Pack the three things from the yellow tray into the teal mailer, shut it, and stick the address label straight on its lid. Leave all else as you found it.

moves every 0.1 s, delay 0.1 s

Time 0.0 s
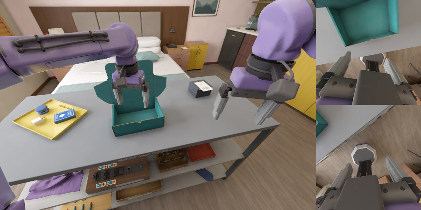C540 R552557308500600500598500482094e605522246 L475573343500600500598500482094e412522288

hold
R500498500 L500497500
R500492500e500492500 L500492500e500492500
R500483500e500483500 L500483500e500483500
R500473500e499474500 L500473500e500474500
R500465499e498469499 L500465499e501469499
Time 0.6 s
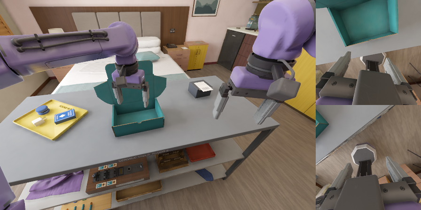C540 R552557308500600500598500482094e604522246 L475572343500600500598500482094e413522287

R500464499e498468499 L500464500e501468499
R500467500e499469500 L500467500e501469499
R500469500e499470500 L500469500e500470500
R500471501e500471500 L500471500e500470500
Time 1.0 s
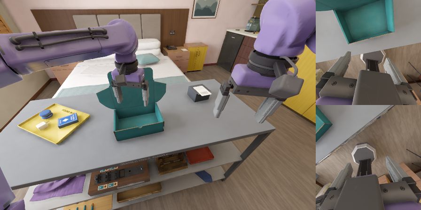C540 R552556308500600500598500482094e604521246 L475571343500600500598500482094e413522287

R500471500e500471500 L500471500e500470500
R500471500e501471500 L500471500e500470500
R500475500e502472501 L500475499e499472501
R500482500e503478501 L500482500e498478502
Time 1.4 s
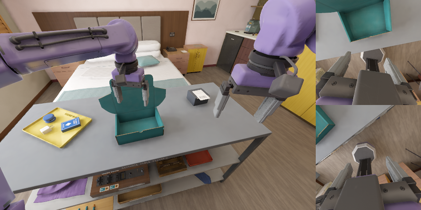C540 R552556308500600500598500482094e604521246 L475571343500600500598500482094e413521287

L500491500
hold
hold
hold
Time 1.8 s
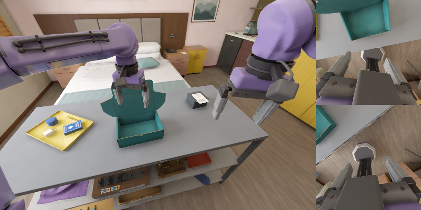C540 R552557309500600500598500482094e605522246 L475573343500600500598500482094e412522288

hold
B505500503
B518500510
B534501519
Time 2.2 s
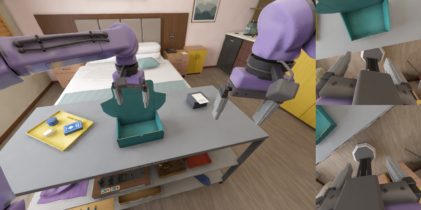C540 R552557309500600500598500482094e605522246 L475573343500600500598500482094e413522288

B543501524
R500503508 B541501523
B530500515
hold
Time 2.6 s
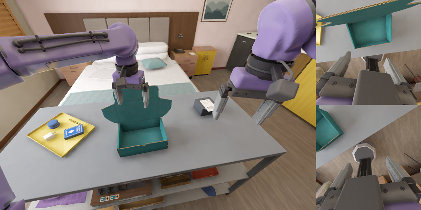C540 R552558308500600499598500482094e604522241 L475574343500600499598500482094e412522284

hold
hold
hold
hold
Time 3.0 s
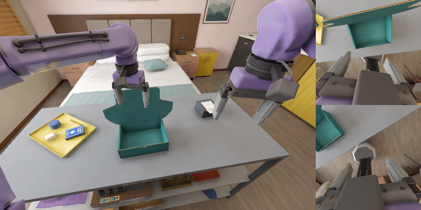C539 R552557309500600501598500482094e605522248 L475572343500600501598500482094e413522290

hold
hold
hold
hold
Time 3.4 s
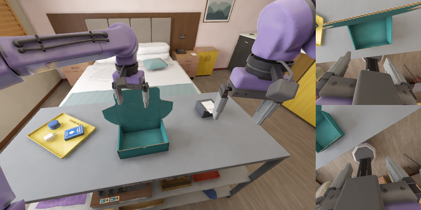C540 R552558308500600500598500482094e605522246 L475573343500600500598500482094e412522287

hold
hold
hold
hold
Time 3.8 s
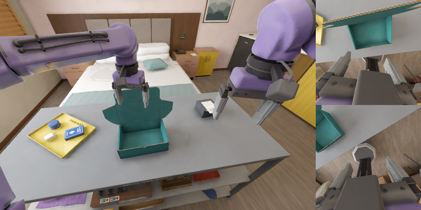C540 R552557308500600500598500482094e605522246 L475573343500600500598500482094e412522288

hold
L494503499500501500496
L486507500500503500500
L472515501500507500500
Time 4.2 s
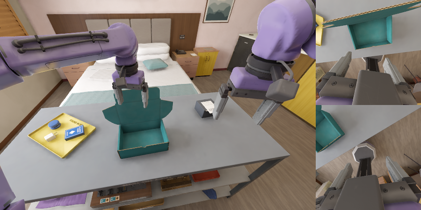C540 R552557309500600500598500482094e605522246 L475573343500600500598500482090e412522288

L458522501500511500500
L446528500500514500500e454528493
L439532500500515500500e449535491
L436534500500516500500e449540489
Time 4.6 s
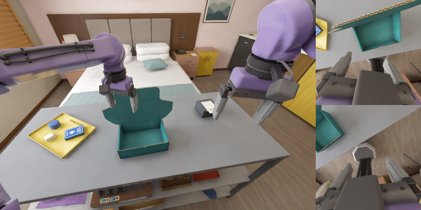C540 R552557309500600500598500482094e605522246 L463579343500600500596500471090e403527286

L435535501500516500500e451543486
L435535502500516501500e455545484
L435534503500516501500
L435534506500516501500
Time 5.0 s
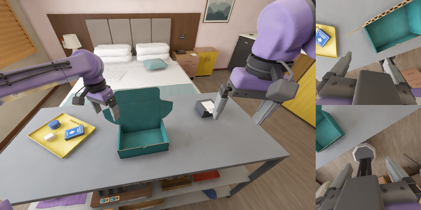C540 R552557308500600500598500482094e605522246 L443590344501600500590500455090e388539283

L435534508500517501500
L435534512500517501500
L435533514500517501500
L436532517500516501500
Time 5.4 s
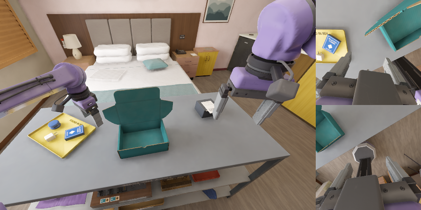C540 R552557308500600500598500482094e605522246 L424600347501600501580500440090e378553277

L436532519500516501500
L436532521500516501500
L435532523500516501500
L435531524500517501500
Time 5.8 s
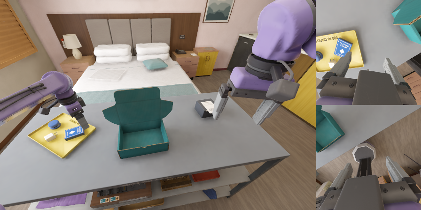C540 R552557308500600500598500482094e605522246 L405610352501600500569500428090e374562274

L436531524500517501500
L438530524500516500500
L442527522501515501500e505504513
L452522519501512501500
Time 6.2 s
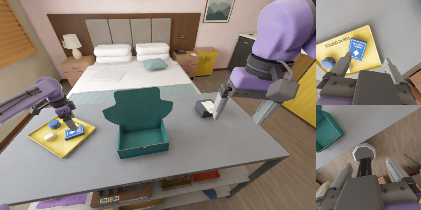C540 R552557308500600500598500482094e605522246 L386620359501600499555499417090e374564276

L465515514501509501500
L479509509
hold
hold
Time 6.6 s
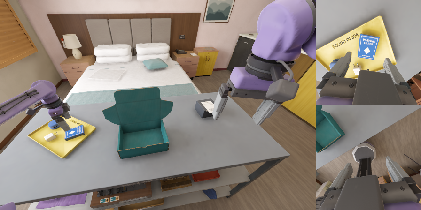C540 R552557308500600500598500482094e605522246 L375625363500600500547499412090e376565279

hold
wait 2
L500505500
L501512500
L502525501
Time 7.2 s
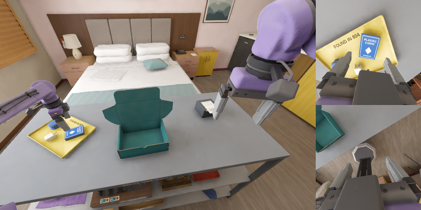C540 R552557308500600500598500482094e605522246 L374625364500600500547500412090e376565280

L503536502
L503542502
L502541501
L501535501
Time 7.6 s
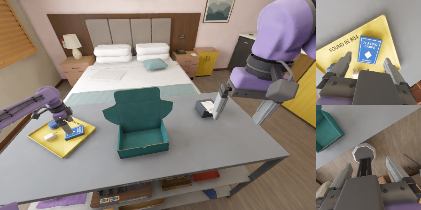C540 R552557308500600500598500482094e605522246 L375634364500600500547500412090e376566281

L501528500
L500521500
L500514500
L500508500
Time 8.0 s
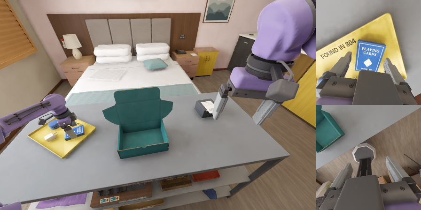C540 R552557308500600500598500482094e605522246 L375644364500600500547500412090e377567283

hold
hold
L500501500500500500497
L500500500500500500496
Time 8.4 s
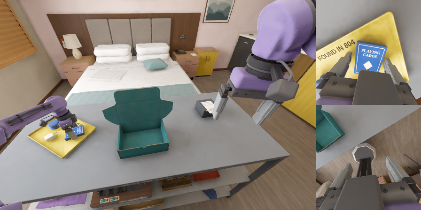C540 R552557308500600500598500482094e605522246 L375646364500600500547500412090e377568284

L500500500500500500497
hold
L500500500500500500497
hold
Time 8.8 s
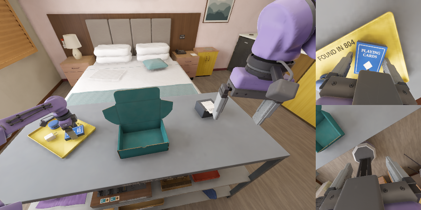C540 R552557308500600500598500482094e605522246 L375646364500600500547500412084e378568284

L500500500500500500497
hold
L500500500500500500497
hold
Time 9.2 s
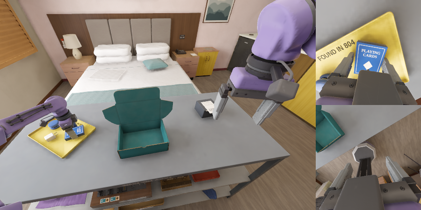C540 R552557308500600500598500482094e605522246 L375646364500600500547500412078e378568284

L500500500500500500497
hold
L500500500500500500497
hold
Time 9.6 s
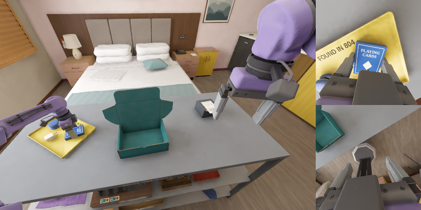C540 R552557308500600500598500482094e605522246 L375646364500600500547500412072e378568284

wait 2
L500493499
L500484499
L501467500
L502452499
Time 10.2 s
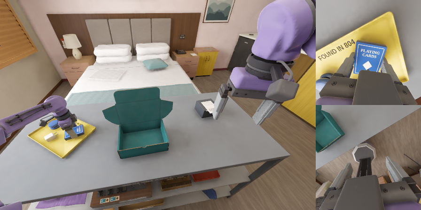C540 R552557308500600500598500482094e605522246 L375645364500600500547500412070e377567283

L506443497500498500500
L512443493500496500500
L523451486500492500500e492498484
L535462479500488500500e490504481
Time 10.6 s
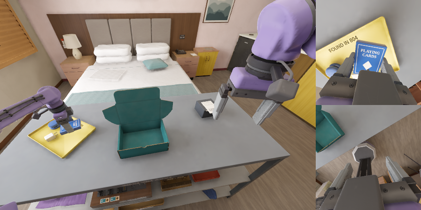C540 R552557308500600500598500482094e605522246 L376630364500600500548500412070e376565280

L548474472500484500500e489511480
L558484466500480500500
L565490462500478500500
L569493460500476500500
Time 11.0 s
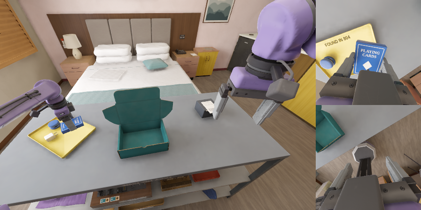C540 R552557308500600500598500482094e605522246 L389620357500600501560501420070e373567274

L571495461499476500500
L572496463499476499500
L572497469499476499500
L573498475499476499500
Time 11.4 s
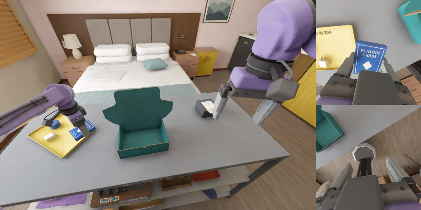C540 R552557309500600500598500482094e605522246 L409618345499600501578501437070e371569271

L574499483499476499500
L576500491499476500500
L577501500499476499500e536452542
L579502507500476499500e546454547
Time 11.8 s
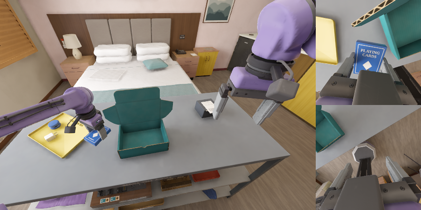C540 R552557308500600500598500482094e605522246 L431617340499600501591501459070e375560277

L580503513500476499500e554459549
L580503516500476499500e561464548
L581503518500476499500e567469546
L581503519500476499500e570475541
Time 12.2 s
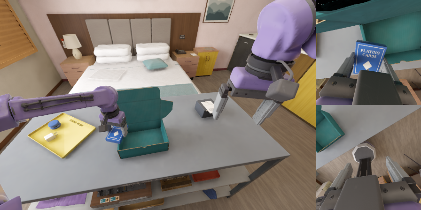C540 R552557308500600500598500482094e605522246 L454618343499600500598501482070e390546291

L580503518500477499500e571482536
L575503517500478499500e569488530
L562503514501482499500e557494522
L547502510501486499500
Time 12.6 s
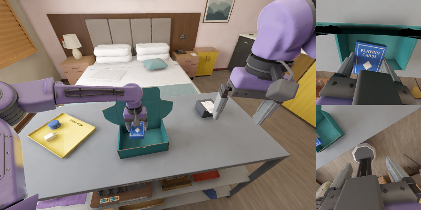C540 R552557308500600500598500482094e604522246 L477618348499600499600502507070e411539303

L529501506
hold
hold
hold
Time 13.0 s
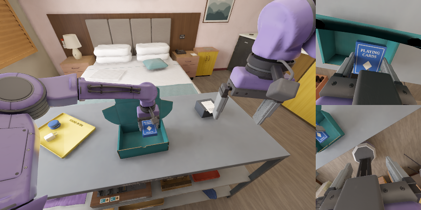C540 R552557308500600500598500482094e604522246 L488619351499600500598501518070e422538306

L501500500500500499500
hold
L500501500
L500504500
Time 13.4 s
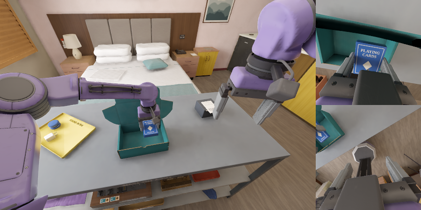C540 R552557308500600500598500482094e604522246 L489619351500600500598500519070e422538307

L500510500
L500522499
L500533499
L500542499e504517511
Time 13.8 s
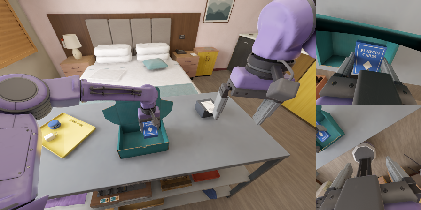C540 R552557308500600500598500482094e605522246 L489623351500600500598500519070e423539307

L500547500e505520512
L499545499e505521512
L499541499e505519510
L500532499e505515508
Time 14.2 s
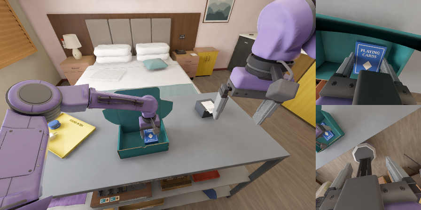C540 R552557308500600500598500482094e605522246 L489637351500600500598500519070e424545311

L500525500e504512506
L500517500
L500512500500500500512
hold
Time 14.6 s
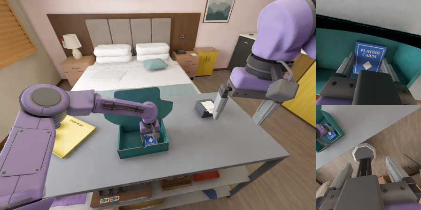C540 R552557308500600500598500482094e605522246 L489644351500600500598500519070e426549313

L500503500
hold
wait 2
L500492500
L500482500
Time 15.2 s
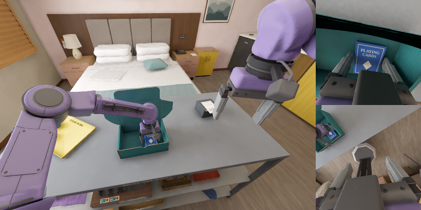C540 R552557308500600500598500482094e605522246 L489646351500600500598500519082e426550313

L500463500e493483491
L499447500e490477487
L496436499e487474484
L491435497500502500500e483474482
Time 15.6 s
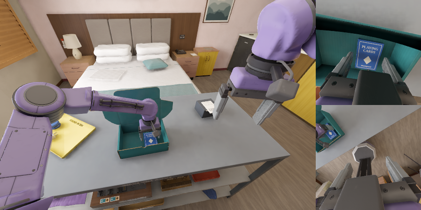C540 R552557308500600500598500482094e605522246 L489637351500600500598500519082e425546311

L474447495500504500500e471480480
L457464492500507500497e458488477
L439480490500509500500e445498474
L429491487499511501497e438507470
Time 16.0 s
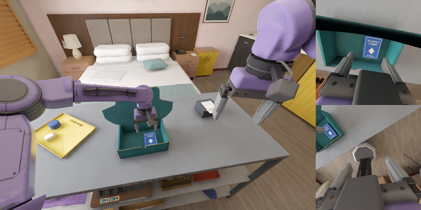C540 R552557309500600500598500482094e604522246 L483620350500600501599500516079e416539305

L423496486499512501500e435515466
L421499485499512501497e435521462
L420499486500512501500e437527458
L421500486500512501497e441532455
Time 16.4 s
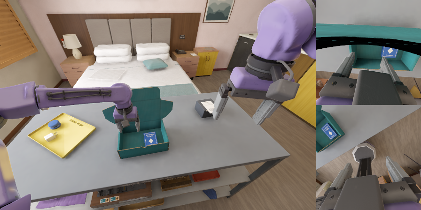C540 R552557308500600500598500482094e605522246 L462617346500600500600500504073e398542296

L421501488500513501500e446540454
L421502490499513500497
L420503494499513501500
L420504498499512501497
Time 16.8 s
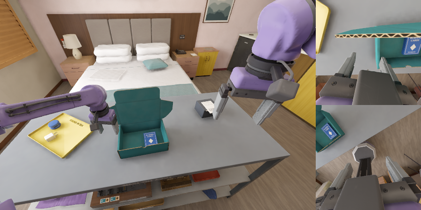C540 R552557309500600500598500482094e605522246 L438617343500600501600500491067e380553282

L420505503499512501500
L421506506499512501497
L420507510499512501500
L420507512500512501497
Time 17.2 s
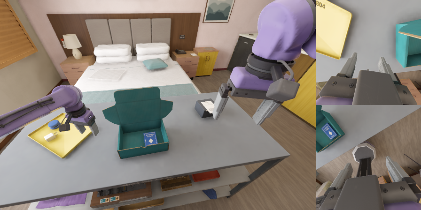C540 R552557309500600500598500482094e605522246 L414618343501600501598499479061e371568271

L420508514500512501500
L420508515500512501500
L419508515500512502500
L419507515500513502500
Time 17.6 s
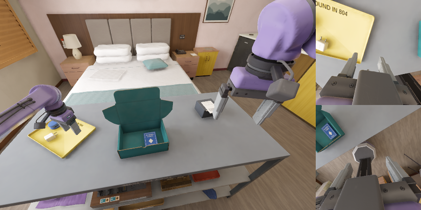C540 R552557308500600500598500482094e605522246 L390620347501600500594499466058e370575266

L419507515500513501500
L420507515500512501500
L421507515500512501500
L425505515501511502500
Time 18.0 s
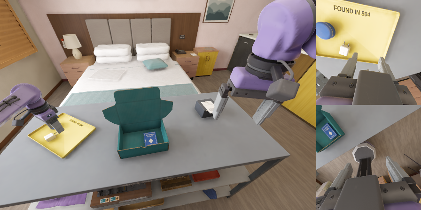C540 R552557308500600500598500482094e605522246 L367622352501600500589499454058e370572268

L438504513501509502500
L454502510501507502500
L472501507
L485500504
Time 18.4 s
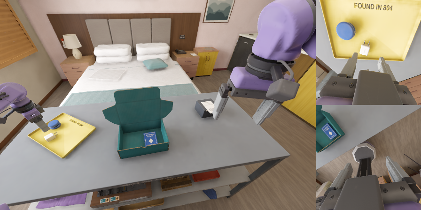C540 R552557308500600500598500482094e605522246 L347624356501600500584499445058e374565277

hold
hold
hold
hold
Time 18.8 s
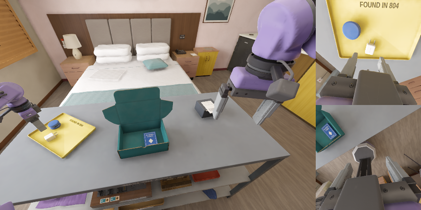C540 R552557308500600500598500482094e605522246 L343624357500600500583500444058e376564279

L500505499500501500500
L501512498500502500500
L501525496500504500500
L502536495500505500500
L502541494500505500500
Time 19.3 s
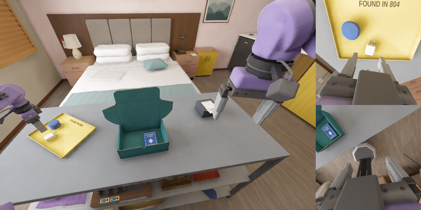C540 R552557309500600500598500482094e605522246 L343626356500600500582500442058e375564279

L502540495500505500500
L501534497
L501528498
L501520499
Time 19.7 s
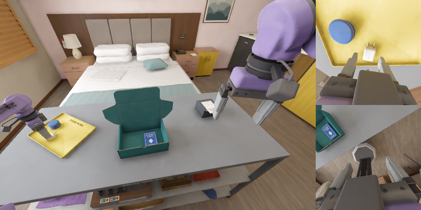C540 R552557308500600500598500482094e605522246 L344638355500600500579500438058e375568278

L500514500
L500508500
hold
hold
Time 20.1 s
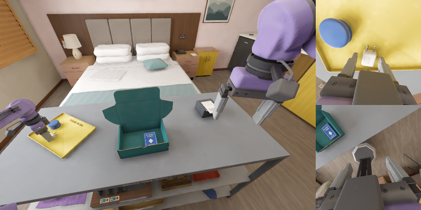C540 R552557308500600500598500482094e605522246 L344644355500600500578500438058e375568279

L500500500500500500497
hold
L500500500500500500497
hold
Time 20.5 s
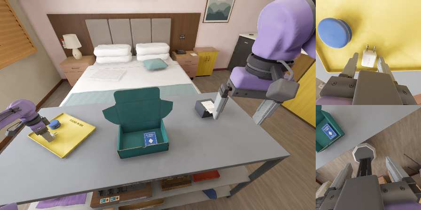C540 R552557308500600500598500482094e605522246 L344644355500600500578500438055e375569279

L500500500500500500497
hold
L500499500500500500497
hold
